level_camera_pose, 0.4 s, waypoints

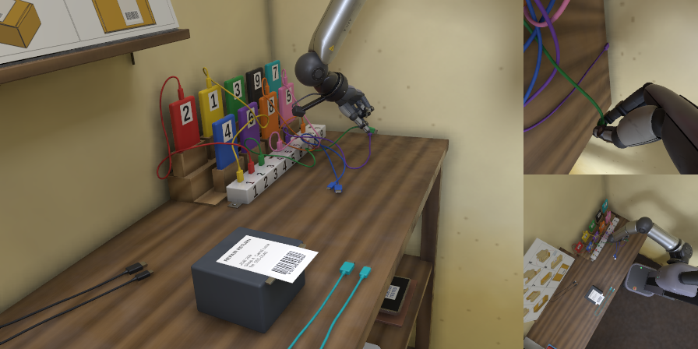R 216 334 1058, 54 80 -25, 41 1 91, 0, tips 13 30 105, 14 44 106, 5 37 56, -8 35 50. Base. Camera 419, -3 38 93, 100 8 0
R554583515554580475541501591000t500500500i500500500m500500500r500500500 B500500500

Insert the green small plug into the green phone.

R551576528530595496506502600000t502511496i501495498
